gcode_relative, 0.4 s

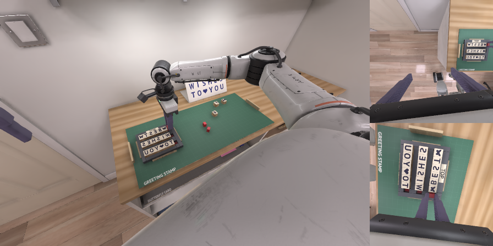R 497 -211 49, 0 0 -100, 99 -15 0, 17. L 440 199 297, 0 0 -100, 0 -100 0, 128. Base. Camera 135 -46 492, 55 -39 -74, -58 -82 0

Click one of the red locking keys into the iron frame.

T1 G91 G1 X0.2 Y0.3 Z-16.1 A0.0 B0.0 C0.0 S9.2
